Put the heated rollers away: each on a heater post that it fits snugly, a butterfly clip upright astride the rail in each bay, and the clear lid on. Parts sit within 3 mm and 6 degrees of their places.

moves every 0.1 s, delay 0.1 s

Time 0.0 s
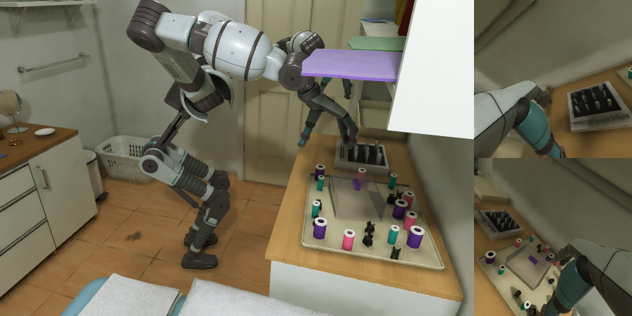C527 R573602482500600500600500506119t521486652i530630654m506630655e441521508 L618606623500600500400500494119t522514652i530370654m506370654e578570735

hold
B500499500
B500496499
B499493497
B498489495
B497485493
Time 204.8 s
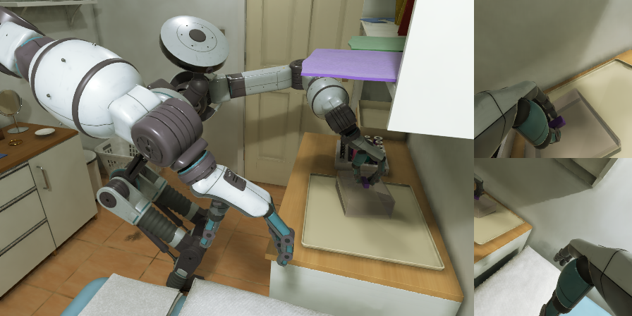C527 R507602367500600500598500480119t521486652i530630654m506630655e387521425 L621649504500600500400500509020t522462653i530421654m506422654e579581621

Li500504500m500501500
Lt500501500i500504500m500499500
Li500504500
Lt500494498i500502499m500503499
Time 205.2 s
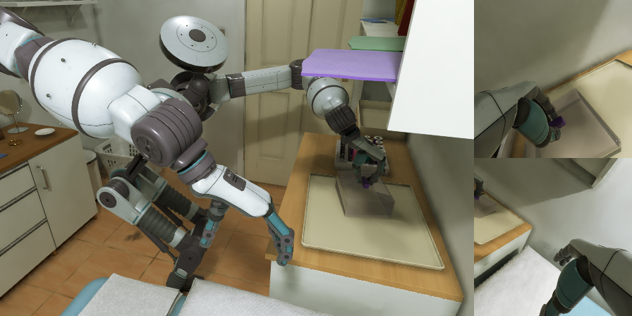C527 R507602367500600500598500480119t521486652i530630654m506630655e387521425 L621649504500600500400500509017t522462653i530425655m506423655e579581621

Lt501482495i500509497m500507498
Lt503472490i500515494m500510496
Lt503471489i499517493m501510496
Li499518493
L500494500
L500483500e498488500
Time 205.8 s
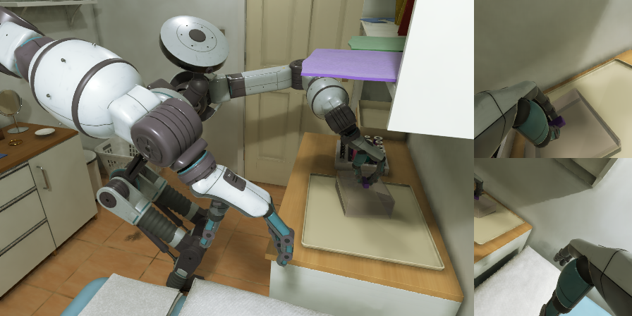C527 R507602367500600500598500480119t521486652i530630654m506630655e387521425 L621649504500600500400500509012t522458652i529426654m506425654e579581621

L501468503500501500500
L503454508500502500500
L507452519500503501500e493480518
Re500503502 L512454530500503500500e490480529
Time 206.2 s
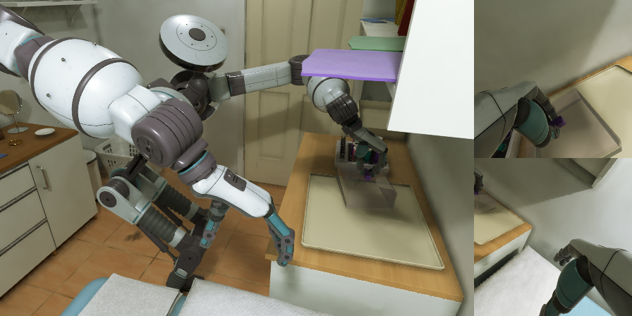C527 R507602367500600500598500480119t521486652i530630654m506630655e387520425 L622636506500600500401500511012t522458652i529426654m506425654e577573625

L516464540500503500500e488485537
L518474547500503500500e488495541
L520480550500503500500e486498545
L520487552500503500500e486503543
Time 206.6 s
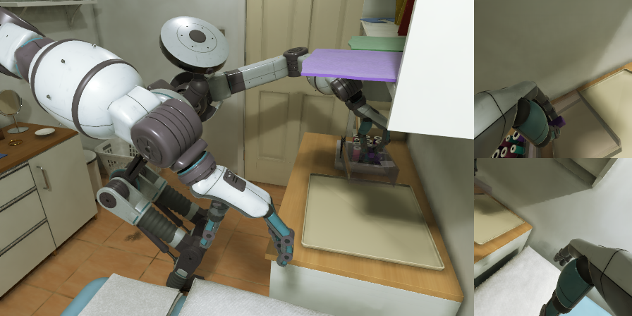C527 R507602367500600500598500480119t521486652i530630654m506630655e387521426 L627624519500600500401500515012t522458652i529426654m506425654e573570636

L520493553500503501500e485507543
L521497553500503501500e484507541
L522499553500503500500e483507539
L521499553500503500500e482508538
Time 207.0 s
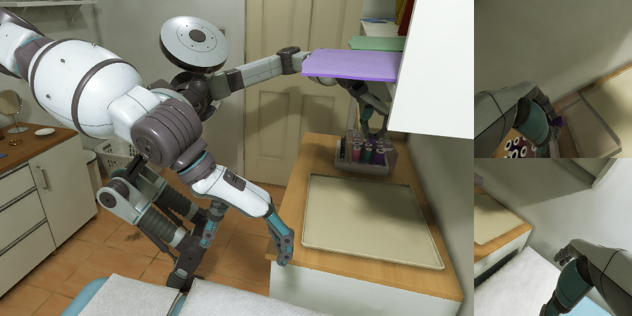C527 R507602367500600500598500480119t521486652i530630654m506630655e387521426 L636620541500600500402500519012t522458652i529426654m506425654e567572654

L521499553500503500500e482510536
L521498553500503500500e482509533
L521499553500503500500t503473490m500511495e483509529
L521500553500503500500e482508528
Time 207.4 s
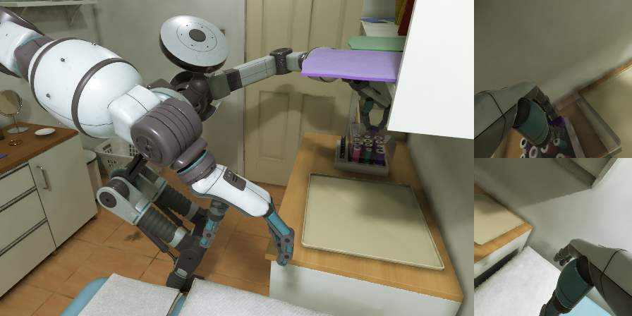C527 R507602367500600500598500480119t521486652i530630654m506630655e387521425 L644620562500600500403500524012t522458652i529426654m506425654e560575668

L520500550500503500500e485508523
L517499544500503500500e487507519
L513501533e491506513
L508504522500501499500e494506509
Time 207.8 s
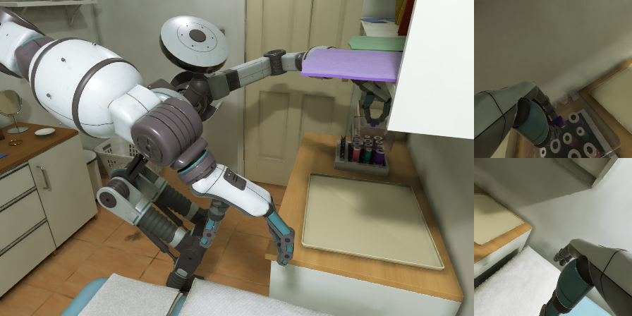C527 R507602367500600500598500480119t521486652i530630654m506630655e387521426 L653620584499600499404500529012t522458652i529426654m506425654e553579679

L504504510e496504506
L501505504e498502503
L500504501
L500503500
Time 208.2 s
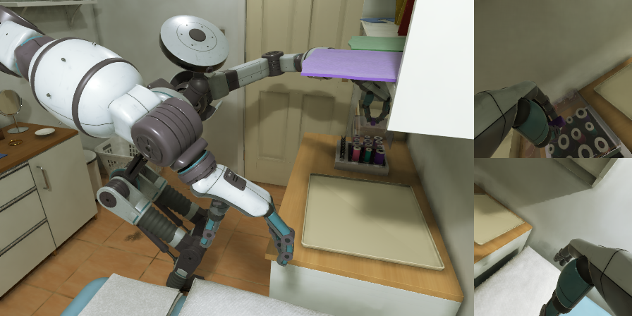C527 R507602367500600500598500480119t521486652i530630654m506630655e387520425 L655622588500600499404501529012t522458652i529426654m506425654e552580681

hold
hold
hold
hold
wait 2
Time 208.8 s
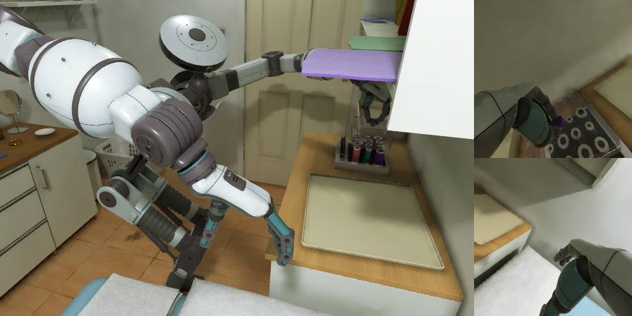C527 R507602367500600500598500480119t521486652i530630654m506630655e387520425 L655623588500600499404501529012t522458652i529426654m506425654e552581681

L499498500
hold
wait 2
L497508499501501498500
L495518499502501496500
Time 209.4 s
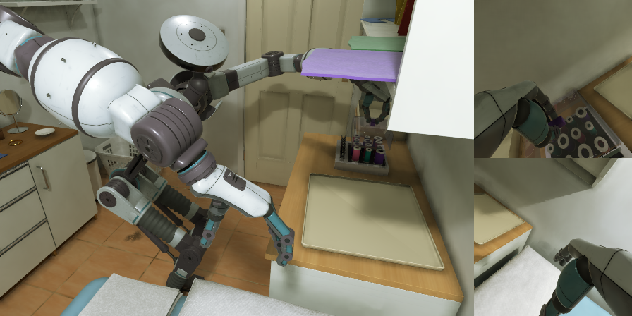C527 R507602367500600500598500480119t521486652i530630654m506630655e387520425 L655623588501600499404501529012t522458652i529426654m506425654e552581681

L496527499502501496500
L498529500501501496500e497508505
L499526500e498509504
L499520500e499506502
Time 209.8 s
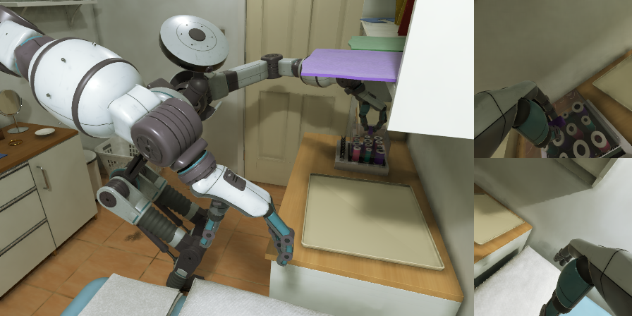C527 R507602367500600500598500480119t521486652i530630654m506630655e387521425 L653635588506600502405505531012t522458652i529426654m506425654e551585683

L500512500
L500506500
L498505500
L498502499
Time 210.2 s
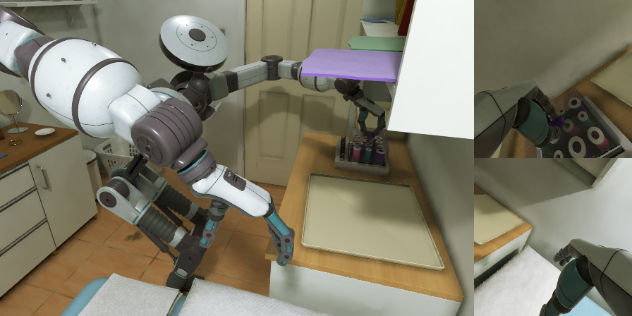C527 R507602367500600500598500480119t521486652i530630654m506630655e387521425 L653639588506600502405505531012t522458652i529426654m506425654e551586684

L498500498
L498500498
L499501499500500501500
L501502501500500502500
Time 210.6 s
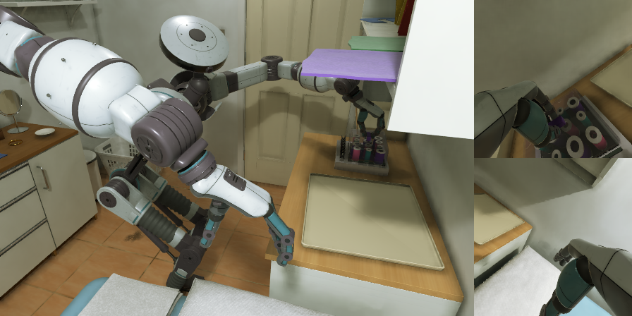C527 R507602367500600500598500480119t521486652i530630654m506630655e387521425 L653640587506600502405506531012t522458652i529426654m506425654e551587684

L503504501499500503500
L503504501498500503500
L503504502498500503500
L503503502499500503500
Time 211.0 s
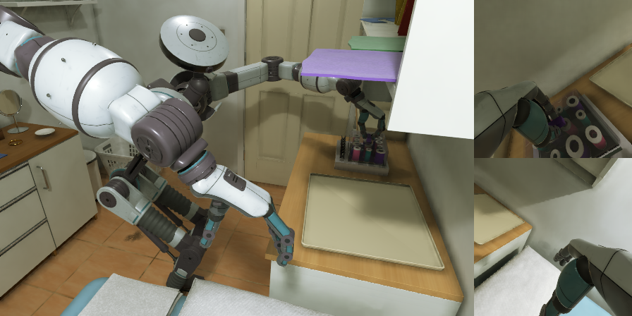C527 R507602367500600500598500480119t521486652i530630654m506630655e387521425 L654642588502600500405502531012t522458652i529426654m506425654e551588683

hold
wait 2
L500500500t502479493i500513495m500508496
L500500500t500493498i500504499m500503499
Lt500501500i500499500m500499500
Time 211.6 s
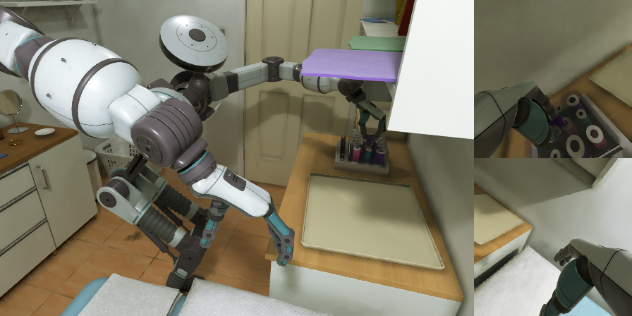C527 R507602367500600500598500480119t521486652i530630654m506630655e387521425 L654643588500600500405500531013t522459653i530425654m505425654e552588682

hold
Lm500499500
Lt500500499i500499500m500499500
Lt500502500i500497500m500497500
Lt500506500i500493500m500494500
Lt500506500
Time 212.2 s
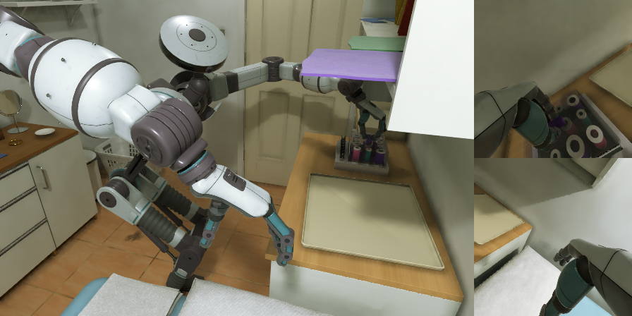C527 R507602367500600500598500480119t521486652i530630654m506630655e387521425 L654643588500600500405500531018t522461652i530423654m506423654e552588682

Lt500504500i500497500
hold
hold
L500488500t500503501i500498501m500497500
L498474500t500506501i500494501m500494500
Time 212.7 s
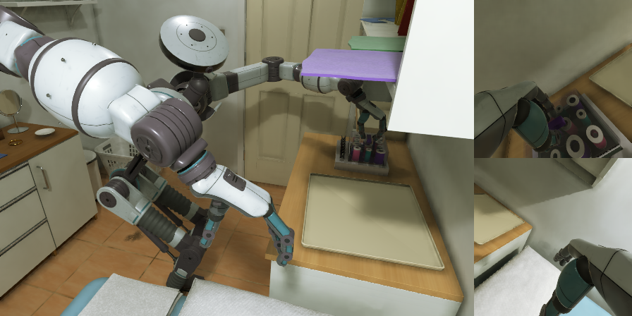C527 R507602367500600500598500480119t521486652i530630654m506630655e387521425 L654643588500600500405500531029t521467653i530417654m505417655e552587682

L487461504t500509500i500492500m500491500e492485508
L474460508t500510500i500490500m500490500e485485514
L464466512t500511500i500489500m500490500e478488521
L462476512m500493500
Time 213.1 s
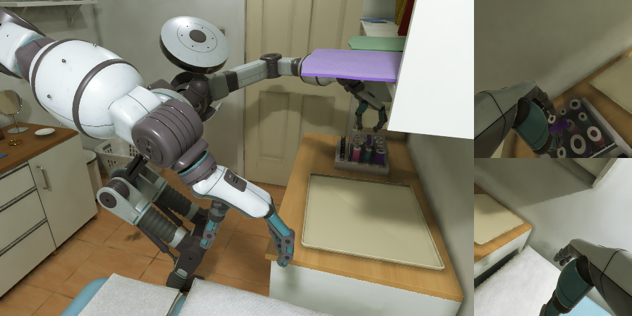C527 R507602367500600500598500480119t521486652i530630654m506630655e387521426 L648628590501600500405501531050t521477653i530407655m505406655e547582687

L469488510
L480493506
L491497503
L497499501
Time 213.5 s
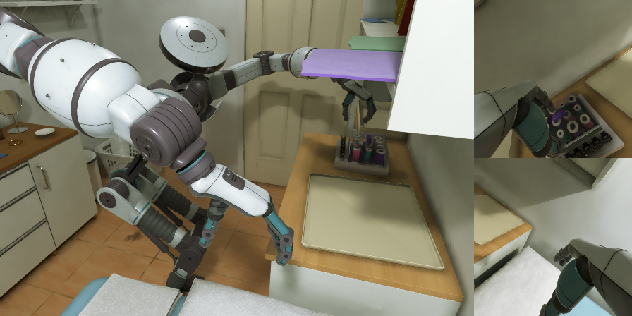C527 R507602367500600500598500480119t521486652i530630654m506630655e387521426 L637623593501600499405501531061t521483653i530401655m505401655e541582693

hold
hold
hold
hold
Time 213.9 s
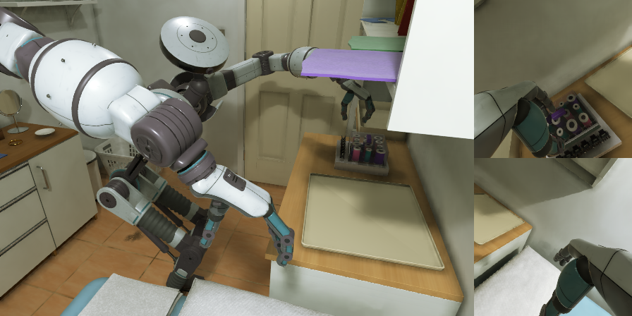C527 R507602367500600500598500480119t521486652i530630654m506630655e387521426 L636622594500600500405500531061t521483653i530401655m505401655e541582693

hold
hold
hold
hold
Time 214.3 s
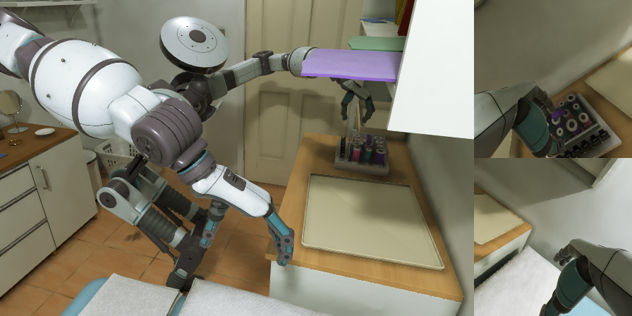C527 R507602367500600500598500480119t521486652i530630654m506630655e387521426 L636622594500600500405500531061t521483653i530401655m505401655e541582693

hold
hold
hold
hold
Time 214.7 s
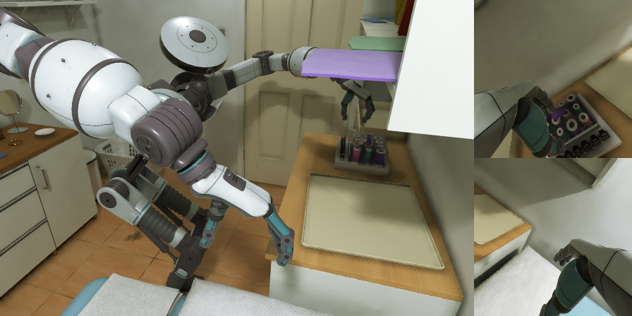C527 R507602367500600500598500480119t521486652i530630654m506630655e387521426 L636622594500600500405500531061t521483653i530401655m505401655e541582693

done
